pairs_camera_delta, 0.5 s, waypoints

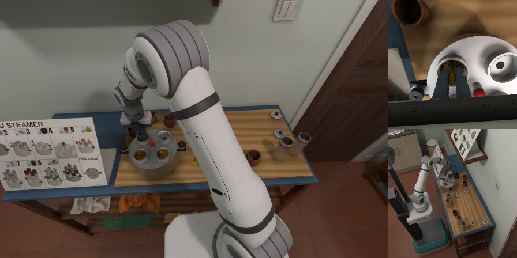R -221 25 783, 0 64 77, 100 -4 3, 10. Base. Camera 753, 0 -64 -77

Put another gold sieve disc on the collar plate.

position x=+0 y=+2 z=+1 grip=+12 | base forward=+0 left=+0 turn_left=+0.0
